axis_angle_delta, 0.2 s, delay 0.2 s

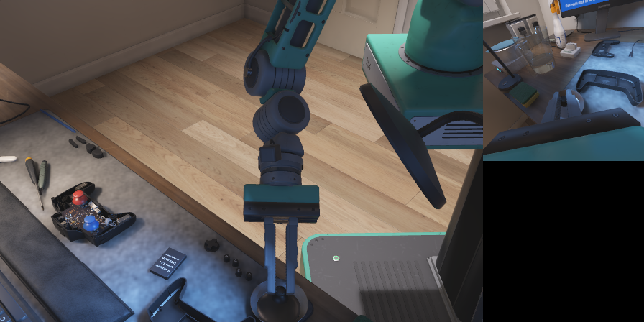R 384 395 50, 4 85 -53, 100 -5 0, 15. Camera 441 851 630, -1 -79 -61, -100 1 -1

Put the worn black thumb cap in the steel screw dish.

position: 0.2 0.2 -1.8; gripper: 0.0
